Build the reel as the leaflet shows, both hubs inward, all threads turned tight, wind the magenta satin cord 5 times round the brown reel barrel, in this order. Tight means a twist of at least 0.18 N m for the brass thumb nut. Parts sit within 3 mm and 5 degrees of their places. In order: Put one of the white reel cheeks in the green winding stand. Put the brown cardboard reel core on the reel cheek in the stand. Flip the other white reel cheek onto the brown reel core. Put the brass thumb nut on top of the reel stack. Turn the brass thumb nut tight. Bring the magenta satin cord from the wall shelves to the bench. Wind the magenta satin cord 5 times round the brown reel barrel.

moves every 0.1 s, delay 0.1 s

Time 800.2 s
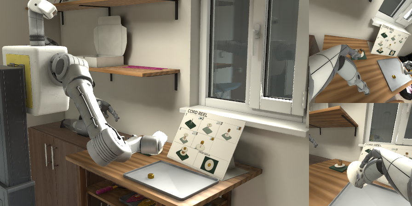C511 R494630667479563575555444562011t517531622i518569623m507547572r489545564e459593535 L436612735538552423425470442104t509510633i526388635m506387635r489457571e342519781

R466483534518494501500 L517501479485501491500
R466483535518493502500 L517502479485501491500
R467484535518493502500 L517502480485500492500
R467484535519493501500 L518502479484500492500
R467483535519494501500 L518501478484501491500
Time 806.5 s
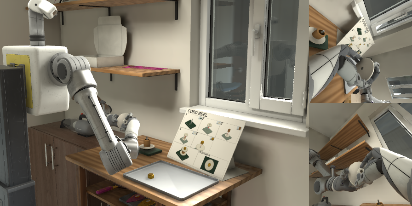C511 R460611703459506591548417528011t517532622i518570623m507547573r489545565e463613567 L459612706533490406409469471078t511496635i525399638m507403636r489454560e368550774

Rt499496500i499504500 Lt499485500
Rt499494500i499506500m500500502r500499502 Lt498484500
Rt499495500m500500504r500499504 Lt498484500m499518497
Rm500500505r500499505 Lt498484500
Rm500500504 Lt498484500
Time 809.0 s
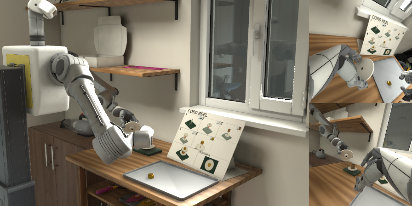C511 R483629668477574563538447576025t515522622i517580623m507547580r489543571e463589534 L468623719530563428424471442077t511495634i525401638m507404636r489454560e370538776

R511519484482503494500 L506506509517498507500t496483500
R511520483482503494500 L508505508517498507500t500486497i500509498m500509499
R511521484482503494500 L508505507516498507500t500502499i500491498m500497502r500503511
R507513490488502496500 L504503504511498505500t500502500i500492498m500499502
L500501502t500501501i500496499m500502502
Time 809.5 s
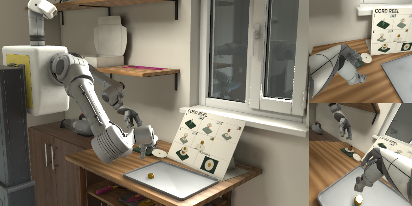C511 R490641659488591539538468587025t515522622i517580623m507547580r489543571e463589534 L472627725523583449429478433054t514479634i525397636m507421635r489457569e377537773

Li500502499
R498499500 Lt501496500i500504500m500505500
Lt501496500i500505500m500505500
L499499499i500505500m500505500
R499499500 Lt501497500i500505500m500505500
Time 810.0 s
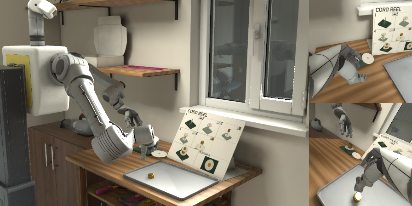C511 R489641659488592538538469587025t515522622i517580623m507547580r489543571e463589534 L472627725523584450430479432041t514474634i525404635m507430635r489457571e377537773

Lt501497500i500505500m500505500
Lt501497500i500505500m500505500
Lt501497500i500505500m500505500
Lt501497500i500505500m500505500
Lt501497500i500505500m500505500
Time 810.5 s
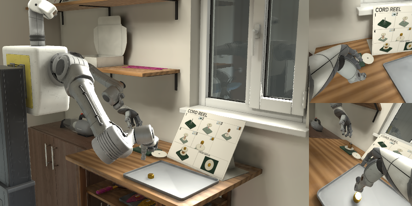C511 R489641659488592538538469587025t515522622i517580623m507547580r489543571e463589534 L472627725523584450430479432029t515470634i525412635m507438636r489457571e377537773

Lt501497500i500505500m500505500
Lt501497500i500505500m500506500
Lt501496500i500505500
Li500505500
Lt501496500i501505500
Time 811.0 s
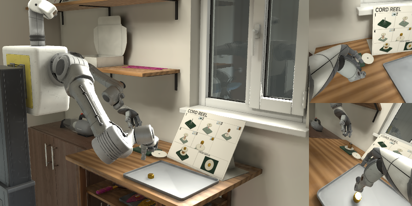C511 R490641659488592538538469587025t515522622i517580623m507547580r489543571e463589534 L472627725523584450430479432017t516465634i525420635m507445636r489457571e377537773

Lt501496500i501505500
Lt501496500i500505500
Lt501496500i500505500
Lt501496500i500505500
Lt501496500i500505500
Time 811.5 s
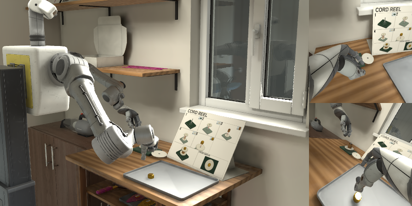C511 R490641659488592538538469587025t515522622i517580623m507547580r489543571e463589534 L472627725523584450430479432006t517459634i526429635m507445636r489457571e377537773

Lt501496500i500505500
Lt500501500i500508500m500495500
R500501499498500499500 L500500500501500500500t499508500i500503500m500490500
R501504496495501499500 L503500500503500501500t498511500i500497500m500488500
R504509493492501498500 L507502499505500503500t498512500i500492500m500488500
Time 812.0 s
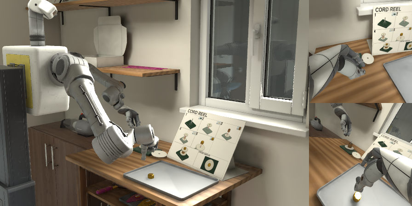C511 R490641658489593536537470588025t515522622i517580623m507547580r489543571e463589534 L472627725522584451430479432008t517461634i526436636m507438635r489457571e378537772

R506513491490501496500 L510503499506500504500t498511500i500490500m500489500
R508516490487502495500 L512503499508500504500t498511500i500490500m500489500
R508517489486502496500 L514503499510500504500t498511500i500489500m500489500
R507517489486502496500 L515505499511500505500t498511500i500489500m500489500
R507515490487502496500 L515505499511500505500t498511500i500489500m500489500
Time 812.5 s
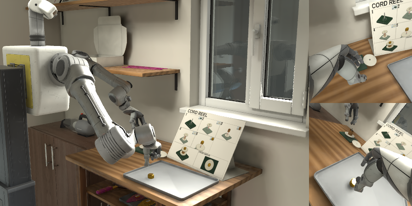C511 R495651651497599513539489591025t515522622i517580623m507547580r489543571e466590537 L480630725514593465431484429047t513480634i526417636m507417635r489457571e391535765

R505511492490501496500 L515506498511500505500t498511500i500490500m500489500
R503508494493501497500 L516507499511500505500t498511500i500490500m500490500
R501504497496501498500 L517509499511500506500t498511500i500489500m500490500
L517511499511500506500t498510500i500489500m500490500
R499499500499500500500 L520515498511500505500t498510499i500490500m500489500
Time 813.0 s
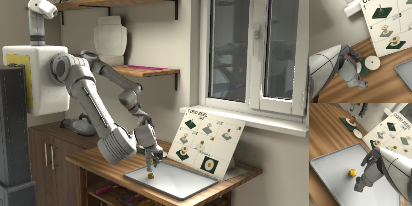C511 R497655648501600502541498591025t515522622i517580623m507547580r489543571e467592540 L489636726503599484432491427082t511498635i526399636m507400636r489457571e406536753

L522519498511500504500t498510499i500490500m500489500
L523522499511500505500t499509499i500492499m500491500
R498499500 L522522499511500504500
L519520499510500503500
L516517499508500503500
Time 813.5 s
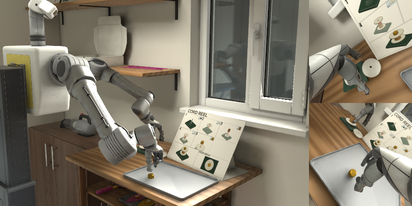C511 R497655648501600501541498591025t515522622i517580623m507547580r489543571e467592540 L501648726494600503433498426104t509510633i526388635m507388636r489457571e419547734

L512513500506500502500
L507509500504500501500
L503505500503500500500
hold
hold
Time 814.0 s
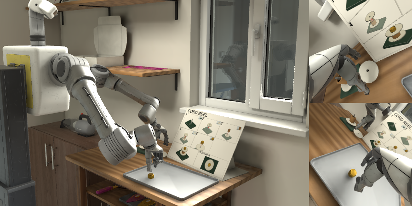C511 R497655648501600501541498591025t515522622i517580623m507547580r489543571e467592540 L505652726491599510433501426104t509510633i526388635m507388636r489457571e423553724

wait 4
R498499500 L498498501
hold
hold
L498499499
Le499506499
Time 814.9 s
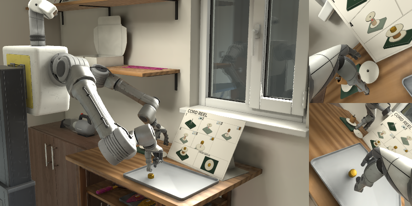C511 R497655648501600501541498591025t515522622i517580623m507547580r489543571e467592540 L505652726491599510433502426104t509510633i526388635m507388636r489457571e423553725

L498504501
L498511503e496518496
L499515503e494523494
L498516503e495523492
L498513503500500500500e496518492
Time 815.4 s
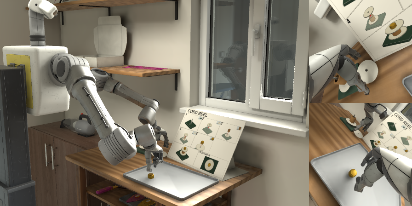C511 R497655648501600501541498591025t515522622i517580623m507547580r489543571e467592540 L506656727491599510433501426104t509510633i526388635m507388636r489457571e421559724

L498509501e497513493
L497507500e498511494
L497507500e498509494
L497505501e499507495
L498501501
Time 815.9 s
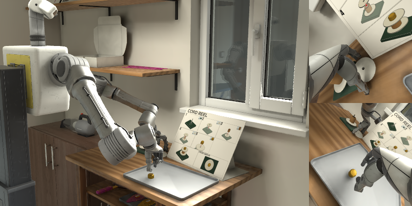C511 R497655648501600501541498591025t515522622i517580623m507547580r489543571e467592540 L505662728491599510433501426104t509510633i526388635m507388636r489457571e419566722

hold
hold
Lt500497501i500502501
Lt501494501i500506501m500504500
Lt501494501m500505500
Li500504500
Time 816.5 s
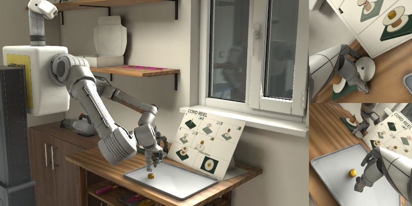C511 R497655648501600501541498591025t515522622i517580623m507547580r489543571e467592540 L505663728491599510433501426101t509507634i526391636m507389636r489457571e419567721

Lt500497500i500503500m500504500
Li500503500m500504500
Lt500498500i500503500m500504500
Lt500498500i500503500m500504500
Lt500498500m500504500
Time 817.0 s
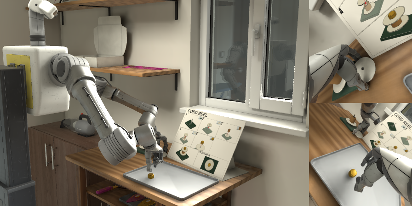C511 R497655648501600501541498591025t515522622i517580623m507547580r489543571e467592540 L505663728491599510433501426088t510501634i526398636m507397636r489457571e419567721

Lt500502500i500498500m500504500
Lm500505500
hold
Lt500502500i500498500m500505500
Lt500501500m500500499
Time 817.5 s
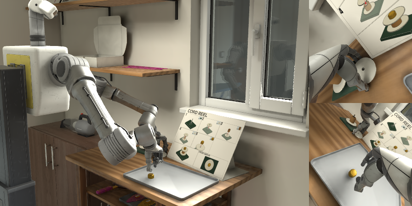C511 R497655648501600501541498591025t515522622i517580623m507547580r489543571e467592540 L505663728491599510433501426089t510504634i526396636m507403636r489457571e419567721

Lt500491501i499504500m500503499r500500499
Lt500482502i499508501m500507499r500500497
Lt500479501i499510501m500510499
Lt499484501m500511499r500500497
Lt499483500i500507500m500512499r500500497
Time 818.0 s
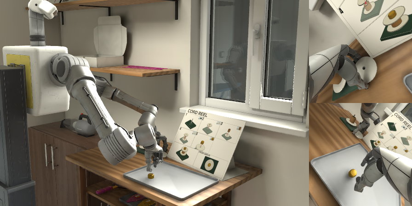C511 R497655648501600501541498591025t515522622i517580623m507547580r489543571e467592540 L505663728491599510433501426080t511498635i525400636m507404635r489457568e419567721

Lt499484500r500500497
Lt499483500r500499497
Lt499482500r500499497
L497496500t499482500r500499497
L496492500t499482501r500499497
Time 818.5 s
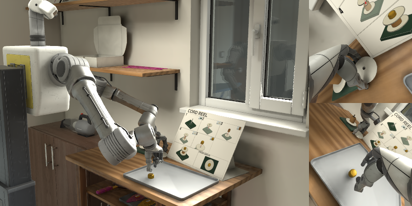C511 R497655648501600501541498591025t515522622i517580623m507547580r489543571e467592540 L505663728491599510433501426079t510499634i526401636m507405635r489456563e419566722

L497488500t499482501r500499498e496497508
L497486500499501499500t499482501r500499499e498496510
L496479502497501499500t499481500i499507501m500512499r500498499e495489518
L496470503496502498500t499481500
L496463505495502498500t498482499i499511500m500506499
